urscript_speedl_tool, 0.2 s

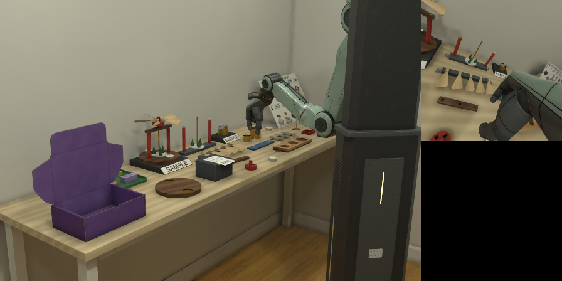R 197 574 2255, 0 100 -1, -37 0 93, 35, tips 20 18 149, 20 92 150, 8 52 89, -13 48 80. Base. Camera 735, 0 27 96, 100 0 0

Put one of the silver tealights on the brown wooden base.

speedl(in_tool([-0.193, -0.013, 0.143, -0.03, -0.01, -0.24]), a=5)
rq_move(190)
set_thumb([-0.001, -0.001, 0.000])
set_index([-0.005, 0.012, 0.000])
set_middle([0.002, -0.001, 0.004])
set_ring([-0.002, 0.007, -0.003])
set_base([0.000, 0.000, 0.00])
